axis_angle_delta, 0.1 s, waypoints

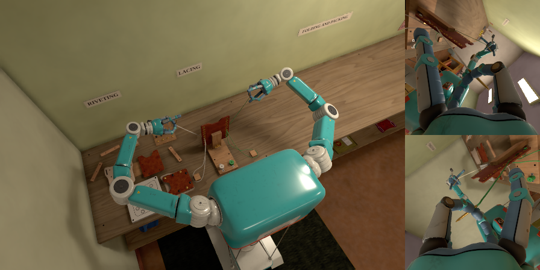R 498 -203 348, 0 95 -30, -97 -8 -23, 0, tips 0 -6 111, 79 0 120, 0 7 111, -79 0 120. L 500 213 347, 1 -95 -31, 97 -7 23, 0, tips 0 6 111, 87 0 116, 0 -7 112, -80 0 120. Base. Camera -244 330 1379, 51 -17 -84, -40 -92 -5

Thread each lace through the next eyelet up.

right position: -2.0 -2.5 6.9; rotation: 0.55 -0.80 0.24 9.1; thumb: 0.0 0.3 -0.2; index: 0.0 0.0 0.0; middle: 0.0 -0.6 -0.4; ring: 0.0 0.0 0.0
left position: -2.0 2.0 6.9; rotation: -0.55 -0.80 -0.24 8.9; gripper: 0.0; thumb: 0.0 -0.3 -0.3; index: 0.0 0.0 0.0; middle: 0.0 0.7 -0.5; ring: 0.0 0.0 0.0
base: 0.0 0.0 0.0
